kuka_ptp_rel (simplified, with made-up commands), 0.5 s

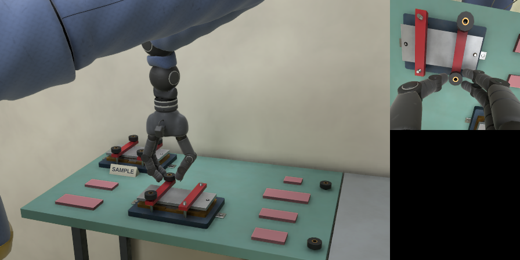R joints 105 13 -114 109 -66 7 61, 661 60 874, 1 0 -100, -55 84 -1, 30, tips 0 -27 176, 15 26 178, -15 25 178. Torso joints 666. Base. Camera -56 -875 1376, 62 72 -31, 75 -66 -2

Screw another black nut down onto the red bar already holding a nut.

PTP_REL {A1 4.04, A2 -2.05, A3 -5.41, A4 0.18, A5 6.15, A6 2.50, A7 -50.71}
GRIP(31.4)
SET_thumb({thumb_x 0.0, thumb_y -1.1, thumb_z 1.0})
